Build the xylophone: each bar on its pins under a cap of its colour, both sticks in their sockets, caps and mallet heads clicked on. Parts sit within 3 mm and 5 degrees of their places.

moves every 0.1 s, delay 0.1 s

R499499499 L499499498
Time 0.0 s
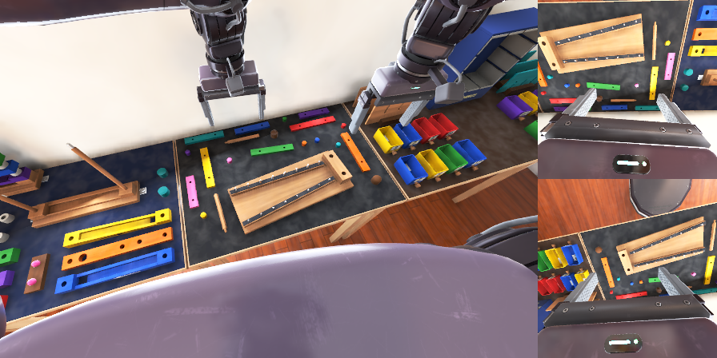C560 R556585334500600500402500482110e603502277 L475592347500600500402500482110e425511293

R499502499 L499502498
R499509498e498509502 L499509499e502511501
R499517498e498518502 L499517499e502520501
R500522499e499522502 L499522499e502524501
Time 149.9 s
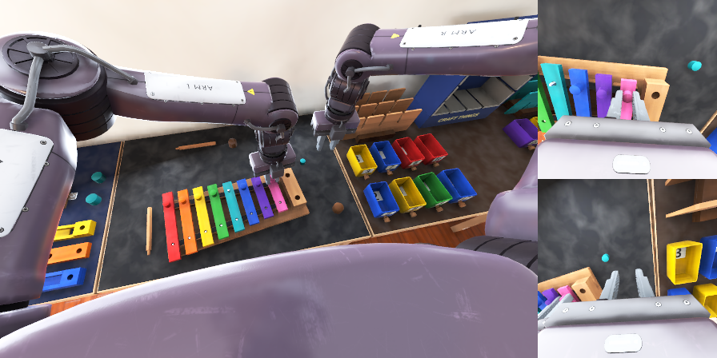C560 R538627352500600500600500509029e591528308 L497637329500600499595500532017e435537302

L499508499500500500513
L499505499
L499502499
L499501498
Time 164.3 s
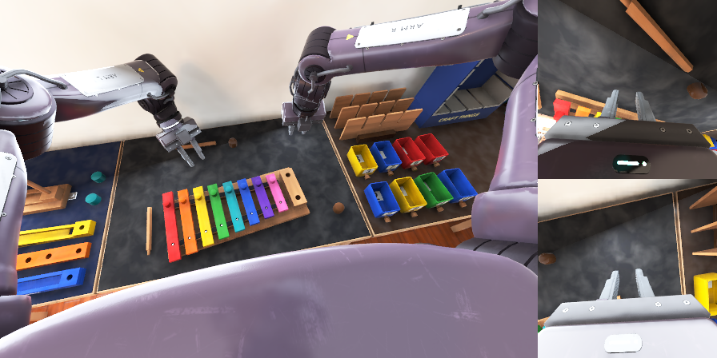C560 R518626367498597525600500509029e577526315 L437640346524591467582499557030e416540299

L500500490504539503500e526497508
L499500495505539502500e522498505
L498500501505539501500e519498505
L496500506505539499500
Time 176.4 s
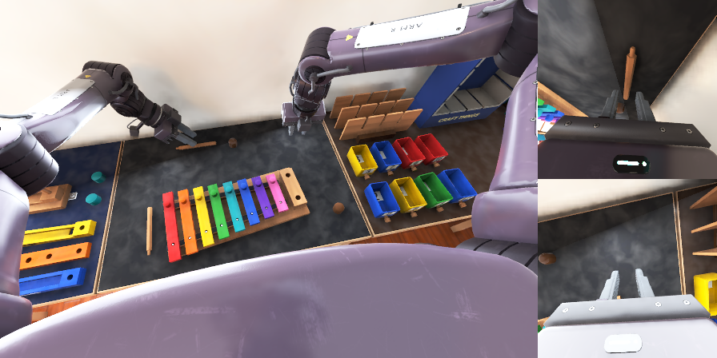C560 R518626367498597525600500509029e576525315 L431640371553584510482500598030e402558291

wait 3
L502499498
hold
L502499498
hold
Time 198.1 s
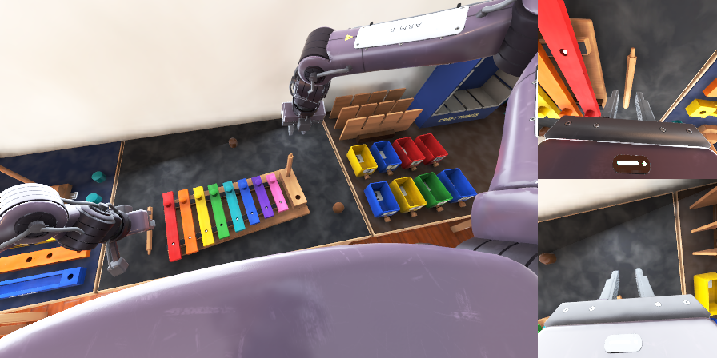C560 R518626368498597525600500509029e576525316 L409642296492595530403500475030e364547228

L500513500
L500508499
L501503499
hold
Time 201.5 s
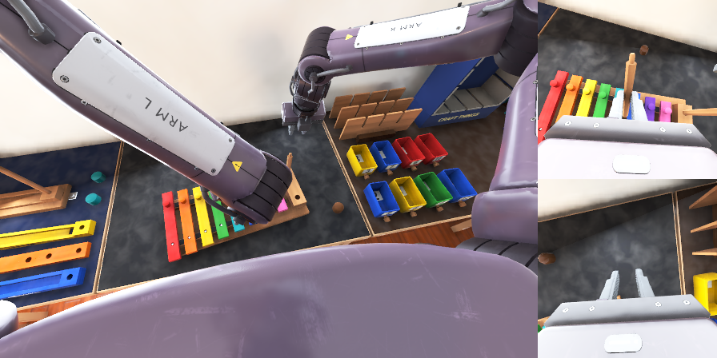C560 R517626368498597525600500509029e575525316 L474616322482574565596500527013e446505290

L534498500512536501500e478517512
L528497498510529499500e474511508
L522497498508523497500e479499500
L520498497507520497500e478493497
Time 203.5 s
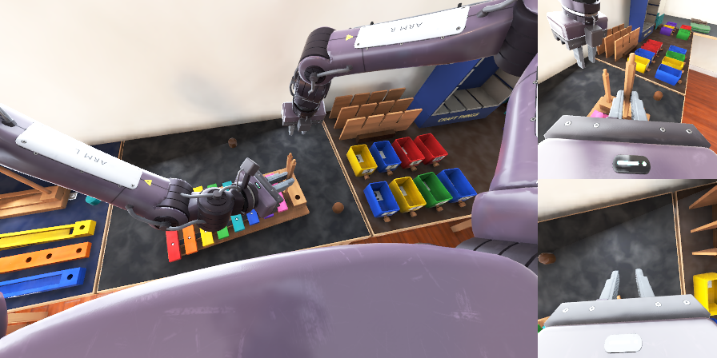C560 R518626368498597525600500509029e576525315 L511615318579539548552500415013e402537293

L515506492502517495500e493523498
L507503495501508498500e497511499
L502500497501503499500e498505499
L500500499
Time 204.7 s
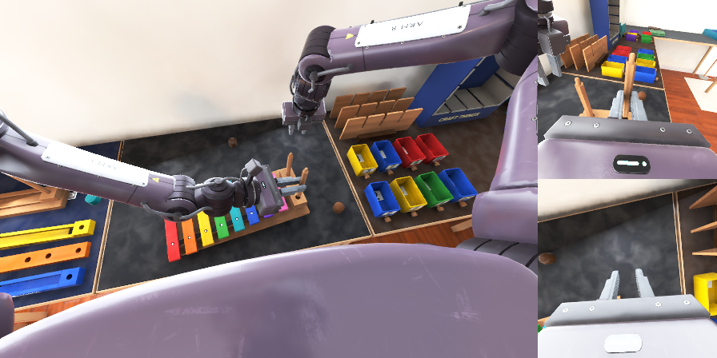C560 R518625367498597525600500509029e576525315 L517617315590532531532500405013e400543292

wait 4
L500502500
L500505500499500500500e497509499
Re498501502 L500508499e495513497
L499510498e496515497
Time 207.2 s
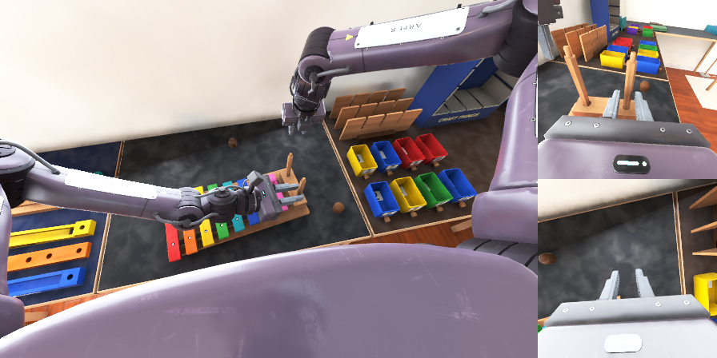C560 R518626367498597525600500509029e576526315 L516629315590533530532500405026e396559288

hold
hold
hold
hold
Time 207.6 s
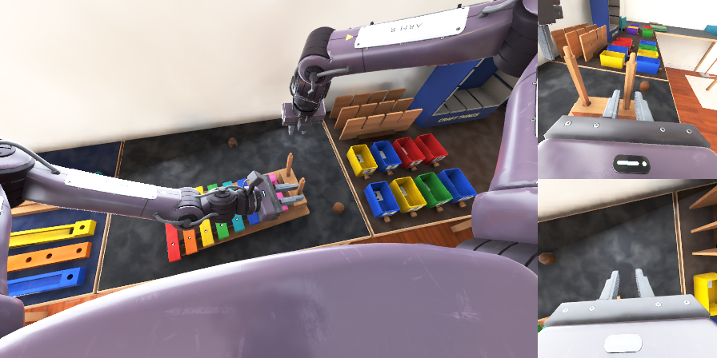C560 R518626367498597525600500509029e576526315 L517629315590533530532500405026e396559288

R495499499500500500516 L495492497e492499494
R488499500 L489484495500500501500e481496486
R471499502 L474483491498500506500e469490475
R455500504 L460488485495500514500e462482466
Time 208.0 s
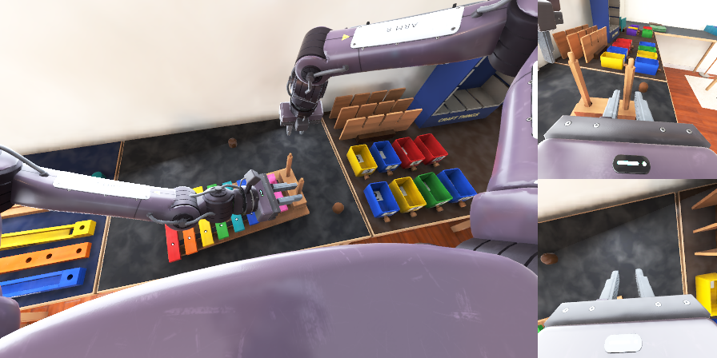C560 R514626368498597525600500509029e570526317 L513625314589535530532500405026e387557281

R444503505 L450496481492500523500e468468469
R438507506 L446503479490501530500e479461478
R438513506 L444506478488501534500
R439516506 L442507478487500536500
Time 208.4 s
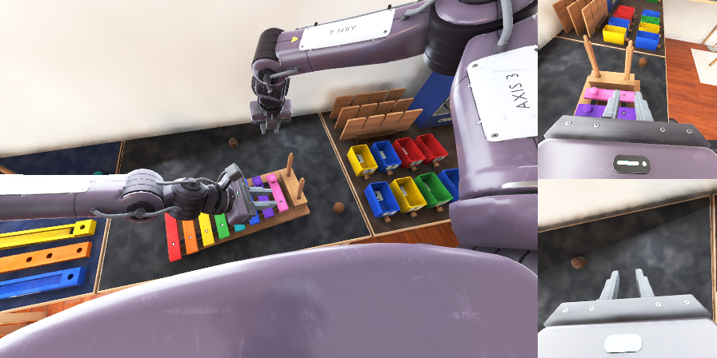C560 R493628371498597524600500509029e553529322 L495624307574562525532500405026e378546272

R444518506 L440506478488500537500
R452516505 L440504478488500537500e524458517
R469511503 L445502480489499534500e529463520
R485506502 L454500483490499529500
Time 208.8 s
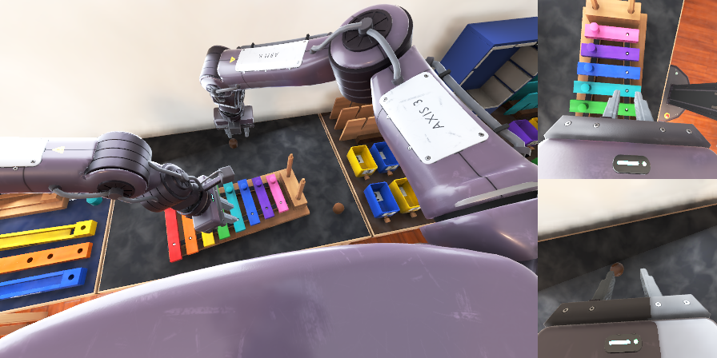C560 R467636373498597524600500509045e527539319 L469626297531594510532500405026e382528273

R496502501 L470499489493500520500
L485500494496500511500
L494500497498500505500
L498500498
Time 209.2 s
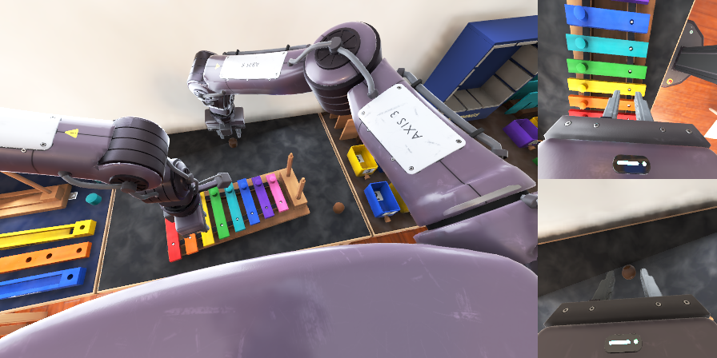C560 R463638374498597525600500509045e521542318 L454626293502600500532500405026e390520279

hold
hold
hold
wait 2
R503499499 L503500499
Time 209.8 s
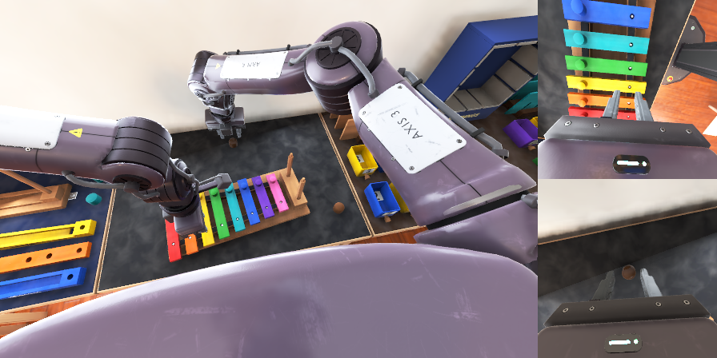C560 R463638374498597525600500509045e522542318 L453626292500600500532500405026e391520279

hold
hold
R501499499 L501499500
hold
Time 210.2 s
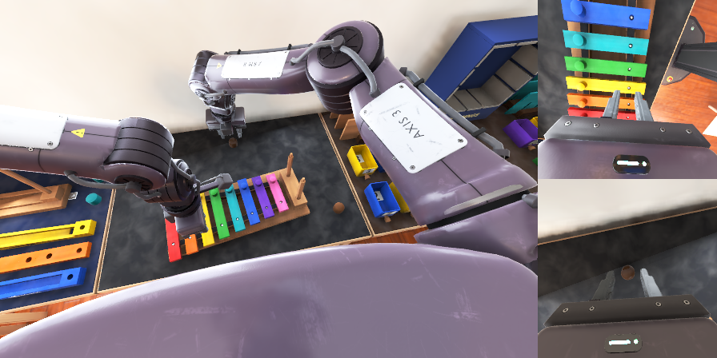C560 R463637374498597525600500509045e522542318 L454626292500600500532500405026e391520280

hold
R502504499
R502510498
R502516498
R501519499500500500460
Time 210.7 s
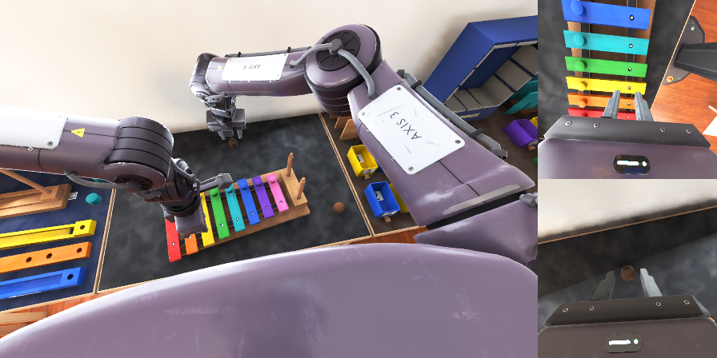C560 R463641374498597525600500509045e521545318 L454626292500600500532500405026e391520280

R501516499500500500460
R501510498500500500460
R501504499
R502500499500500500463
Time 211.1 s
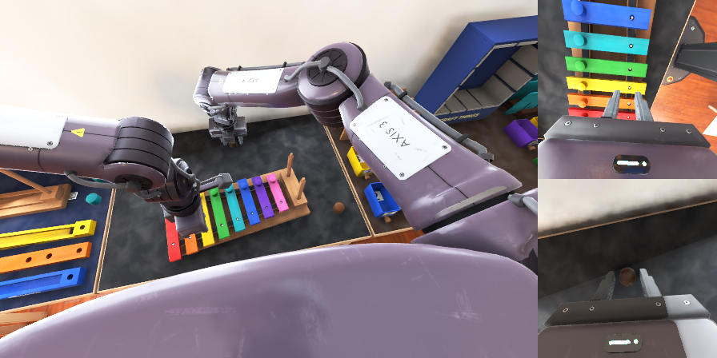C560 R463647374498597525600500509037e520548317 L454626292500600500532500405026e391520280

R502499499
hold
hold
hold
R502491498
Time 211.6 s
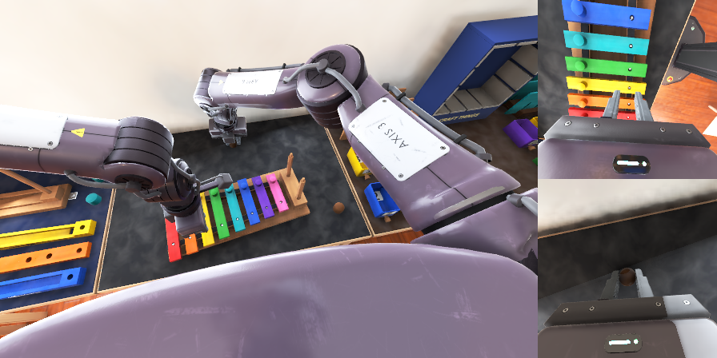C560 R463647374498597525600499509028e520548317 L454626292500600500532500405026e391520280

R504480496
R512466489e520472507
R522455480e535462509
R534450471500501500500e550462508
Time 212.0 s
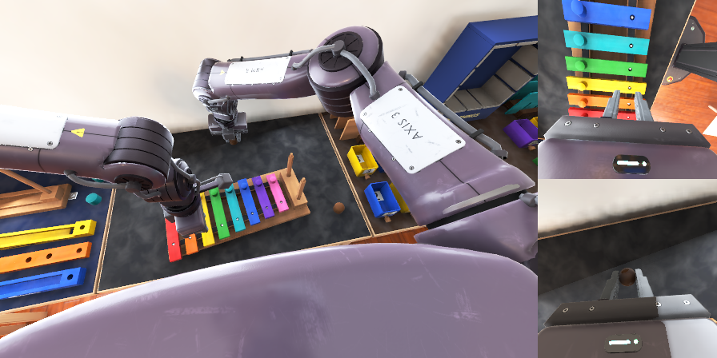C560 R467636371498597525600500509028e530536320 L454626292500600500532500405026e392520279

R542450463e558466504
R547450458499501500500e560467497
R549449457e557465489
R549449456499501500500e552458479
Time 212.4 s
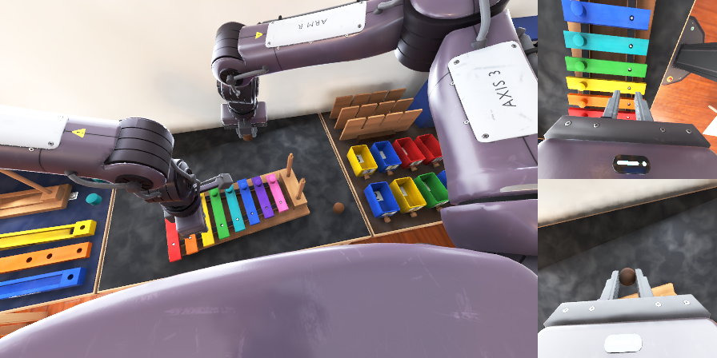C560 R484614355498597525600500508028e556520319 L454626292500600500532500405026e391520280

R548452456e548456471
R545466458499501499500e542467470
R540481463e537483475
R528492475499501499500
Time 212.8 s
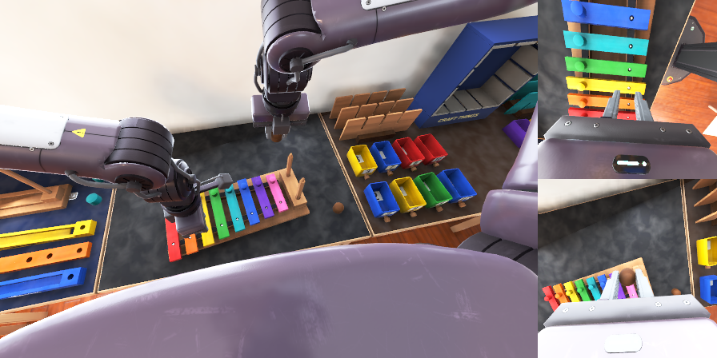C560 R504597337498597526600500507028e576506306 L453626293500600500532500405026e391520280

R516498487
R506500494
R501500497
hold
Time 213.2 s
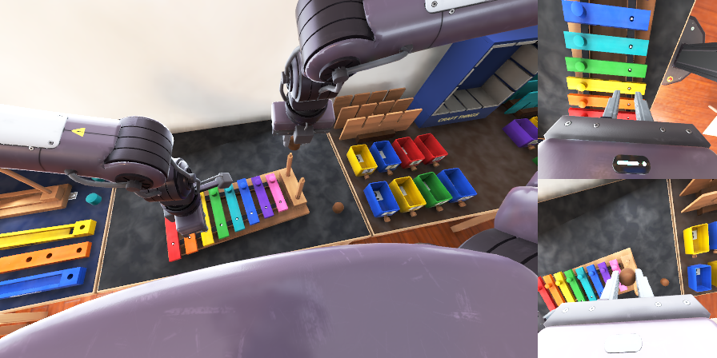C560 R510596332499597525600500506028e580506304 L453626293500600500532500405026e391520280

hold
hold
hold
hold
hold
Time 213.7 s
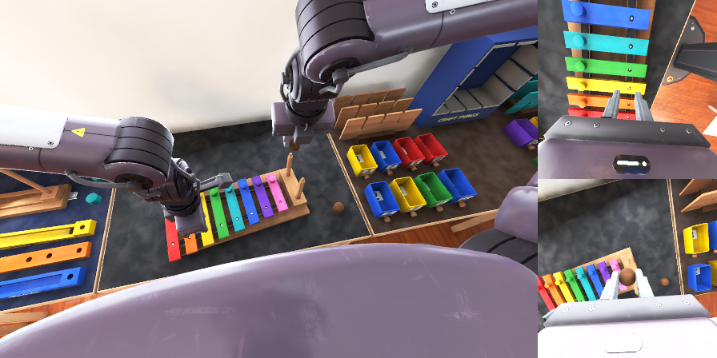C560 R510596332499597525600500506028e580506304 L453626293500600500532500405026e391520280

hold
R499500499
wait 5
R500499499
hold
hold
R499502502
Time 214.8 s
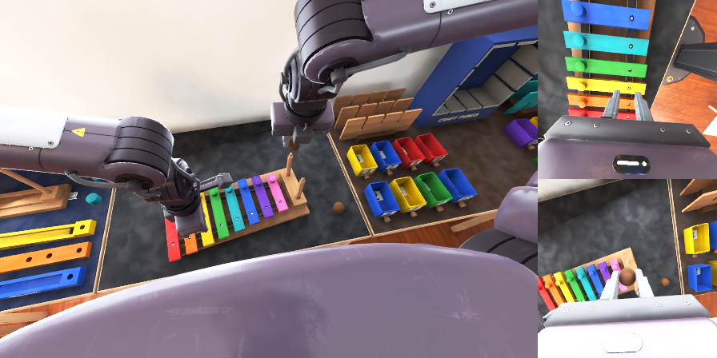C560 R510596332499597525600500506028e580506305 L453626293500600500532500405026e391520280

R499505506
R499510507
R499514505
R500516502
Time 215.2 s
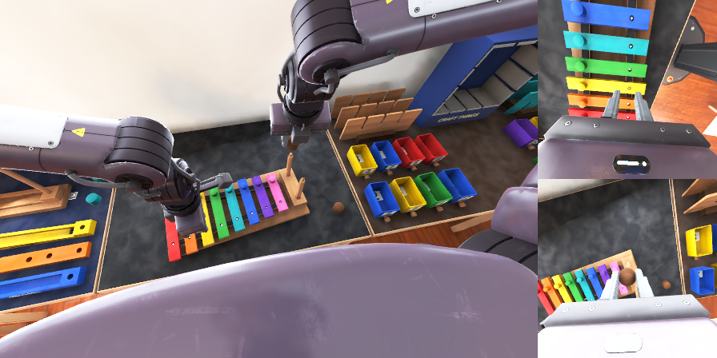C560 R509600335499597525600500506028e578508307 L453626293500600500532500405026e391520280

R500516500
R500513499
R500509499
R500506499
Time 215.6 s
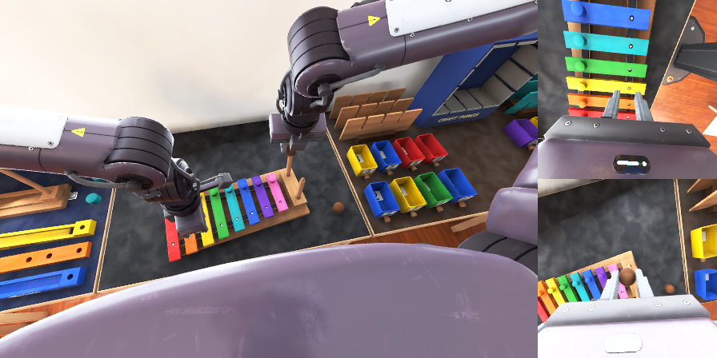C560 R509606335499597525600500506028e578511309 L453626293500600500532500405026e391520280

R501505499
R501506499
R500506498
hold
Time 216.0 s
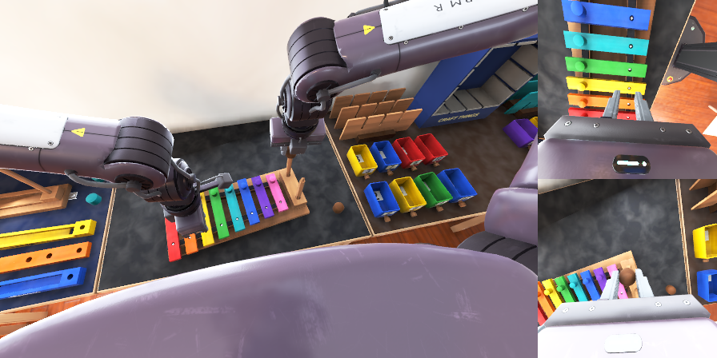C560 R509609335499597525600500506028e577512310 L453626293500600500532500405026e391520280

R500502499
hold
hold
R501508499
R501514499e496505504
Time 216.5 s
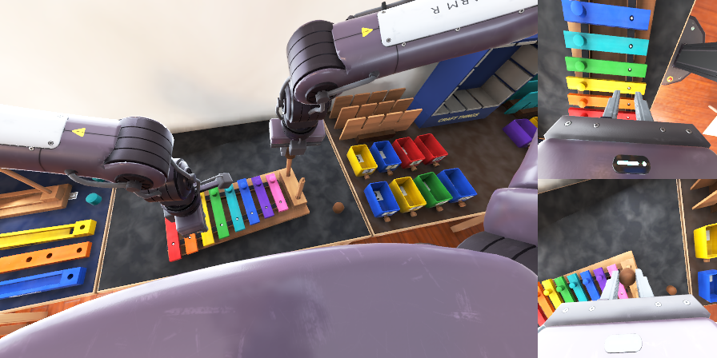C560 R509609335499597525600500506028e577512310 L453626293500600500532500405026e391520280

R501514498e496504504
R501511498499500500516
R502506498
R503501499
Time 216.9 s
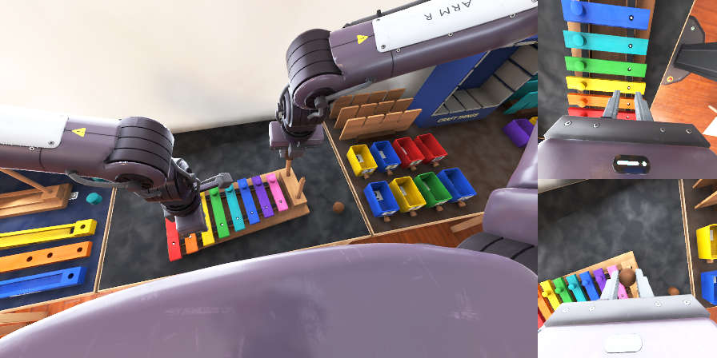C560 R509612336498597526600501506028e577513311 L453626293500600500532500405026e391520281

R502499499
hold
hold
hold
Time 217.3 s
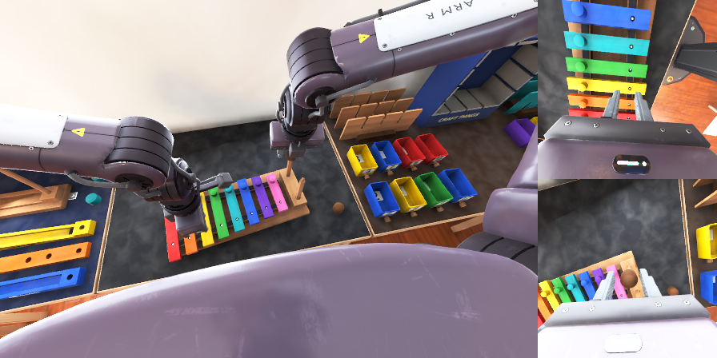C560 R509611335498597525600500506044e577513310 L453626293500600500532500405026e391520280

hold
hold
hold
hold
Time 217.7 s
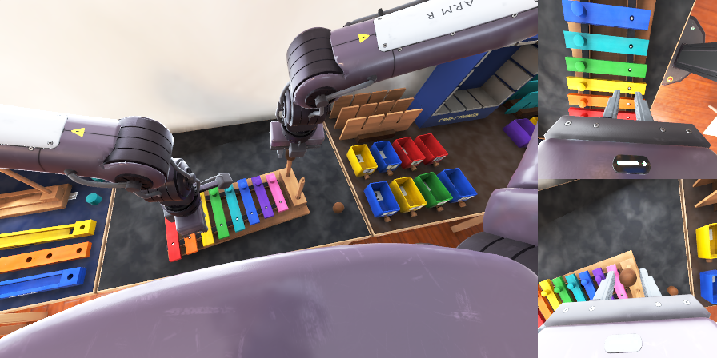C560 R509611335498597525600500506044e577513310 L453626293500600500532500405026e391520280

hold
hold
hold
R500492499
R500483499
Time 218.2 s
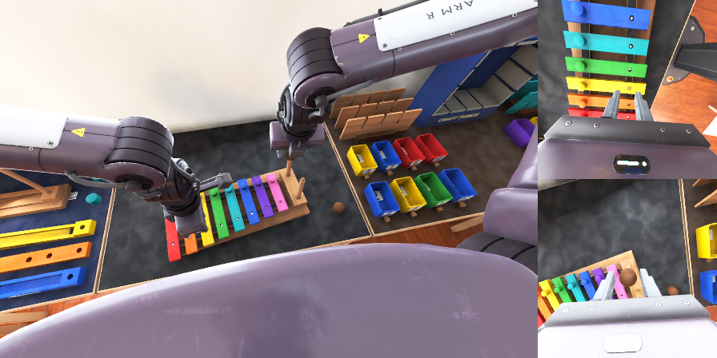C560 R509611335499597524600500506044e577512310 L453626293500600500532500405026e391520280

R501479499
R503480497
R510489493498500500500
R520497487496500500500
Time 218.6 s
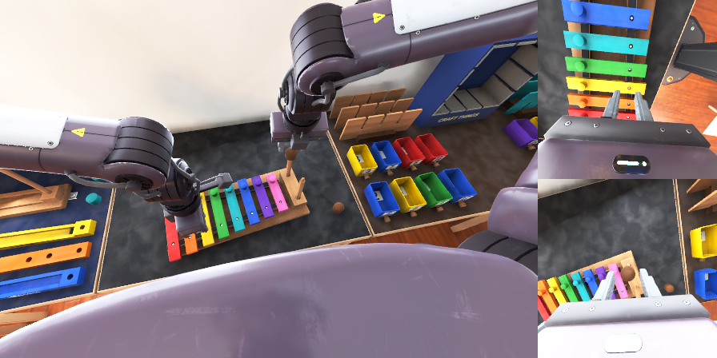C560 R510603334498597524600500506044e581510307 L453626293500600500532500405026e391520280

R535501479494499499500e532505483
R547504472492499499500e542510476
R552514467490499499500
R553526467490499499500
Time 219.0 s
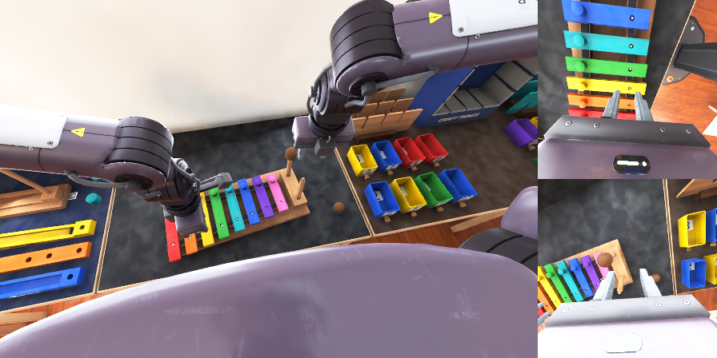C560 R524604326499599516600500507044e593513300 L454626293500600500532500405026e391520280

R548534471491499499500
R539537476492499499500
R525537483
R511537491498500499500e506520500
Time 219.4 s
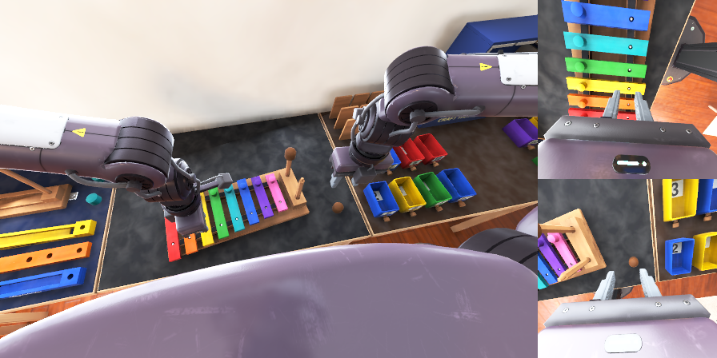C560 R546620313499600501600501509044e611530287 L453627293500600500532500405026e390520280

R503536497e500520508
R500534499e497519510
R500524499e496514508
R500513499e498509504
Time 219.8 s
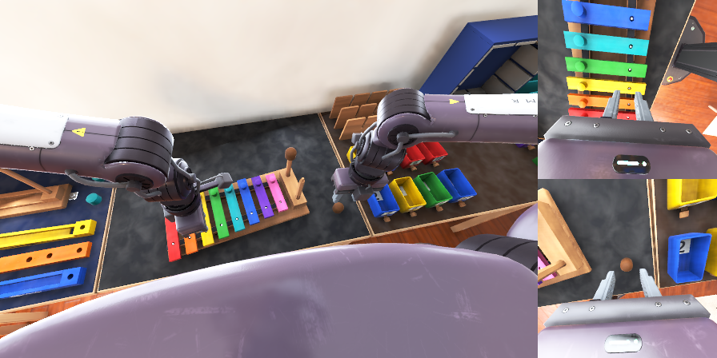C560 R548636312500600500600500509044e611538290 L453626293500600500532500405026e391520280

R499505499
hold
hold
hold
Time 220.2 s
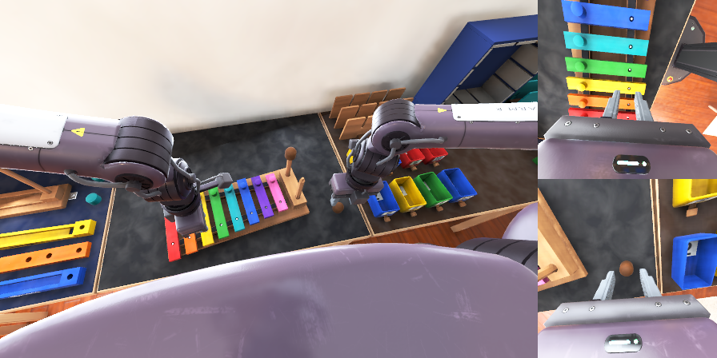C560 R548638312500600500600500508044e611539290 L453626293500600500532500405026e391520280

hold
R499505498
R498511497
R499516497e498512505
R499519498500500500460e498515504
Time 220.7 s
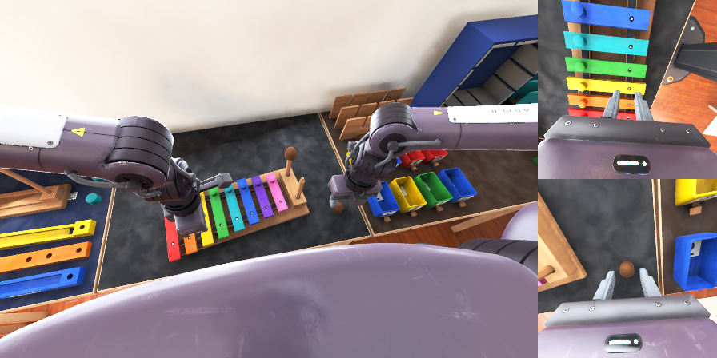C560 R547640311500600500600500508044e610540291 L453626293500600500532500405026e391520280

R500517498500500500460
R499510499500500500460
R499503500
R500501499500500500467
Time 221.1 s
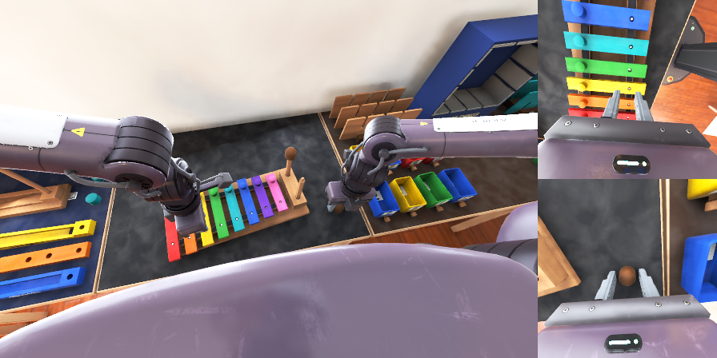C560 R547647311500600500600500508033e610544292 L453626293500600500532500405026e391520280

R500500499
hold
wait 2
R500493499
R500485499
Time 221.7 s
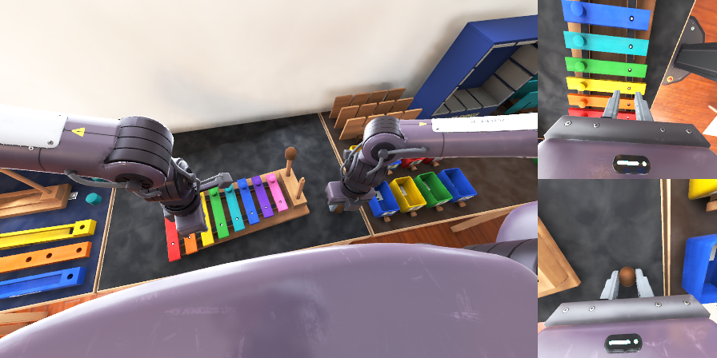C560 R547648311500600500600500509029e610544293 L453626293500600500532500405026e391520280

R500472499
R499460499
R497455499
R494455499
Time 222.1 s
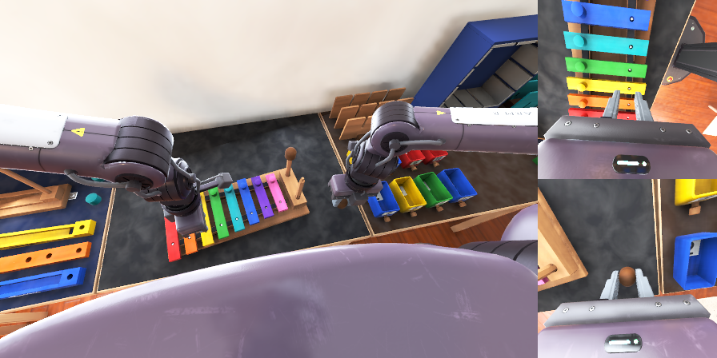C560 R547636311500600500600500508029e612541289 L453626293500600500532500405026e391520280

R483454501e489476512
R469454504500501500500e475457523
R456455506e461446529
R449455506499501500500e453443525
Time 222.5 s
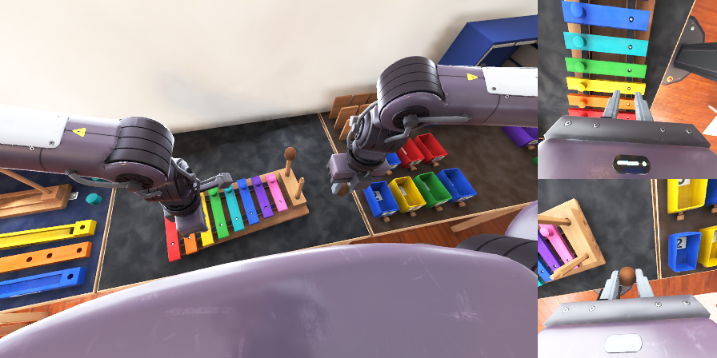C560 R537614313500600500600500507029e603524296 L453626293500600500532500405026e390520280

R451459505499501500500e455451517
R459466504500501500500e461461508
R473479502500501501500e474476503
R487491500
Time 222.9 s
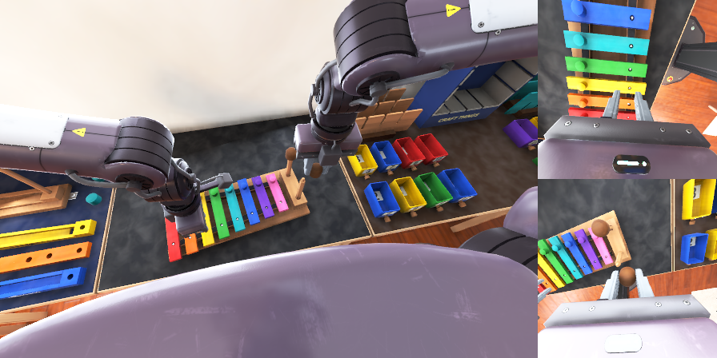C560 R518597315501600500600499506029e587506300 L454626293500600500532500405026e391520280

R496498500
R500500500500500500500
hold
hold
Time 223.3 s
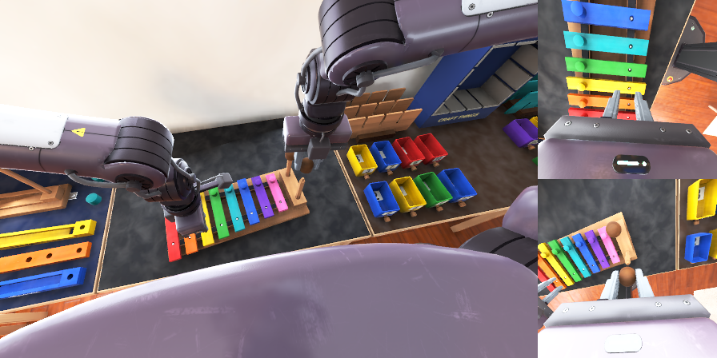C560 R516596316500600499600500506029e586506301 L453626293500600500532500405026e391520280

hold
R501502499
R501505499
R500511499
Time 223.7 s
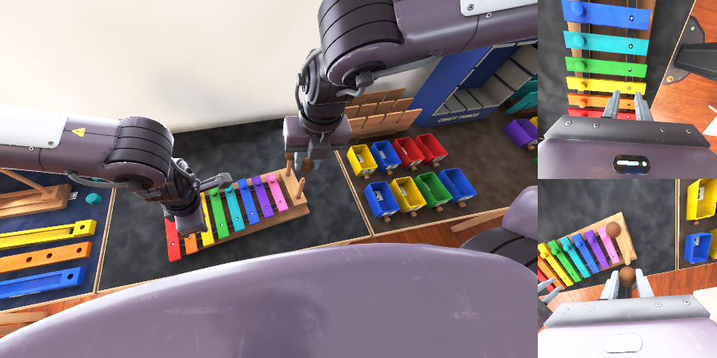C560 R516597316500600499600500506029e586506301 L453626293500600500532500405026e391520280

R500515500
R500516500
R500516499
R501513498
